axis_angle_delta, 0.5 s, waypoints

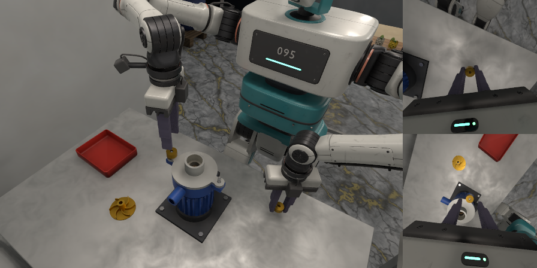R 459 -136 260, 0 0 -100, -91 -42 0, 48. L 329 151 40, -1 0 -100, -54 84 0, 27. Base. Camera 785 188 708, -59 -41 -69, -59 81 2

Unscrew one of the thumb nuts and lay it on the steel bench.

right position: 0.1 0.0 -1.0; rotation: 0.66 -0.72 -0.21 0.2
left position: -0.1 0.1 -2.7; rotation: -0.09 -0.23 -0.97 2.1; gripper: 0.0
base: 0.0 0.0 0.0
